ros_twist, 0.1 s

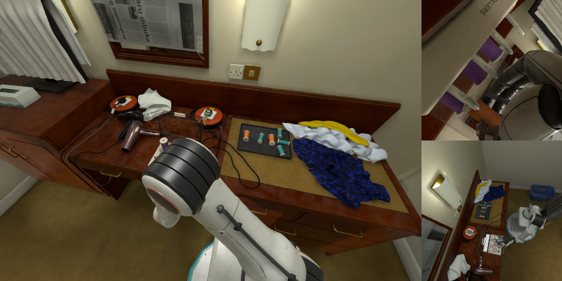R 465 412 136, 93 -34 14, 34 94 -1, 24, tips 21 43 176, 33 88 178, 9 88 178, -14 61 79, -31 60 72. Base. Head 13 48. Camera 17 176 747, 65 15 -74, 22 -98 0

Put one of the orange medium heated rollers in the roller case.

twist: {linear: {x: -0.006, y: -0.002, z: -0.024}, angular: {x: 0.00, y: 0.00, z: 0.00}}
gripper: {position: 0.009}
thumb: {thumb_x: 0.000, thumb_y: 0.000, thumb_z: 0.000}
index: {index_x: 0.000, index_y: 0.000, index_z: 0.000}
middle: {middle_x: 0.000, middle_y: 0.000, middle_z: 0.000}
ring: {ring_x: 0.000, ring_y: 0.000, ring_z: 0.000}
little: {little_x: 0.000, little_y: 0.000, little_z: 0.000}
cmd_vel: {linear: {x: 0.000, y: 0.000}, angular: {z: 0.00}}
head: {pan: 0.00, tilt: 0.00}
